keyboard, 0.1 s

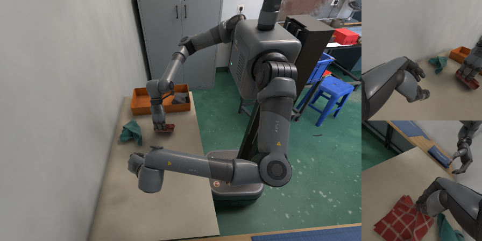R -128 705 647, 0 100 3, 8 3 -100, 0, tips 16 37 124, 24 49 125, 6 49 126, -13 47 121. L -175 638 408, 18 77 62, 96 -1 -27, 34, tips 16 -21 124, 26 -72 124, 6 -72 125, -15 -72 121. Base. Camera 780, -3 71 70, 100 4 0

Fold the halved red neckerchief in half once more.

R> w1 L> x1
